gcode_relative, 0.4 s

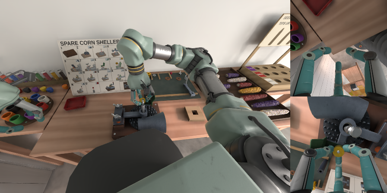R 388 -130 85, -12 -7 -99, 49 86 -13, 23, tips 0 -21 145, 20 9 146, -13 8 144. L 395 267 148, 1 0 -100, -27 -96 -1, 45, tips 0 30 146, 27 -15 147, -26 -16 146. Base. Head -22 47. Camera 99 -29 438, 63 -26 -73, -37 -93 0

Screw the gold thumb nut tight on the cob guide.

T1 G91 G1 X0.8 Y-0.2 Z0.1 A0.0 B0.0 C0.0 S8.3
T1 M100 (index) 1.2 -2.0 -0.9
T1 M100 (middle) -1.8 0.4 0.6
T2 G91 G1 X-0.1 Y0.2 Z0.0 A0.0 B0.0 C0.0 S45.0
